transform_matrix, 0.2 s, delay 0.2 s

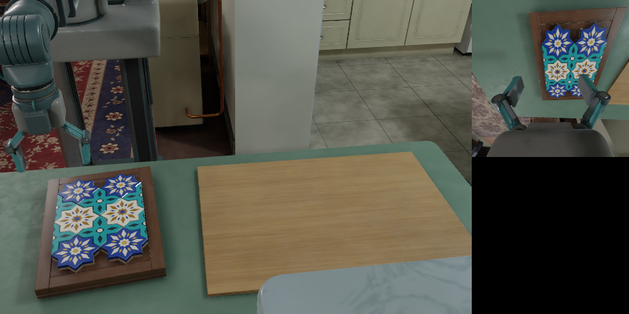R 650 40 131, 0 0 -100, -10 100 0, 95. Camera 1363 269 637, -80 10 -59, 13 99 0
matrix: -0.995 -0.097 0.001 0.650 -0.097 0.995 0.001 0.040 -0.001 0.001 -1.000 0.131; gripper: 0.095

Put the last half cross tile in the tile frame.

matrix: -0.995 -0.097 -0.002 0.650 -0.097 0.995 0.000 0.040 0.002 0.001 -1.000 0.179; gripper: 0.096
